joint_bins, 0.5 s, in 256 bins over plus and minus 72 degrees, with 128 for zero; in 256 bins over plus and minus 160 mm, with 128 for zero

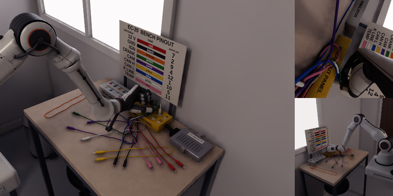R joints 8 50 105 14 -62 -62, 826 -146 73, 69 -67 -27, 70 72 0, 0, tips 19 55 155, 26 78 159, 9 65 88, -14 61 79, -32 60 71. Torso joints 582. Base. Camera 54 -709 778, 64 52 -57, 66 -75 6

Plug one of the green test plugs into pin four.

128 129 127 128 128 128 0 127 122 132 127 132 132 128 128 127 128 129 127 128 128 128 128 128 128 128
